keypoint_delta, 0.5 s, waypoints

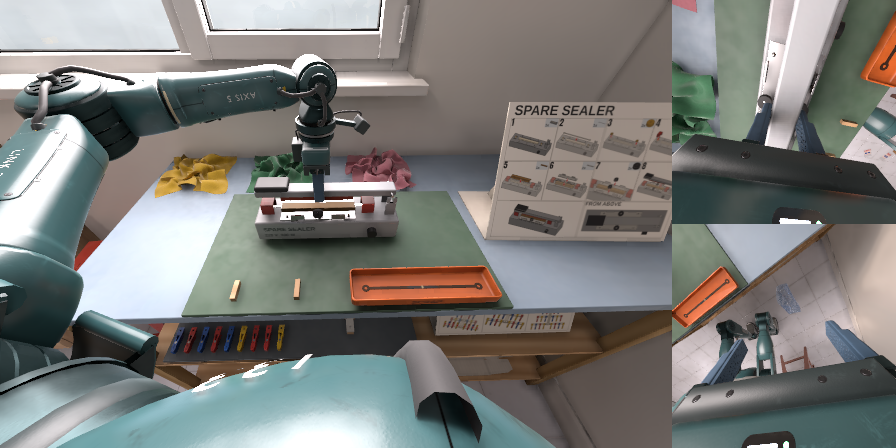R 419 132 106, -1 100 0, 95 1 -31, 110. L -36 314 419, -1 100 0, 3 0 -100, 34. Base. Head 18 45. Camera 438, 0 71 71, 100 0 0

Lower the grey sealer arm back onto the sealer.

R500500500 L502504500499500533501500467 B500500500 E500500
